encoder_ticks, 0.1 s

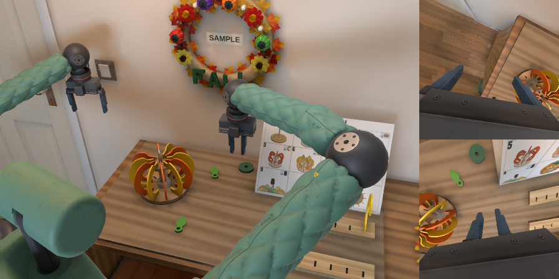R joints 123 24 -114 97 119 -78 47, 760 6 217, 0 1 -100, 29 -96 0, 26. L joints 118 78 -96 106 101 -109 54, 639 573 265, 0 0 -100, 42 -91 0, 110. Torso joints 516. Camera -173 -580 1022, 66 49 -57, 57 -82 -5
3449,2318,755,3154,3401,1161,2587,26,3394,2940,953,3251,3200,813,2662,110,516

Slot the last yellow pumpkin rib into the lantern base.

3452,2383,736,3172,3383,1151,2545,26,3394,2941,953,3251,3200,813,2661,110,516
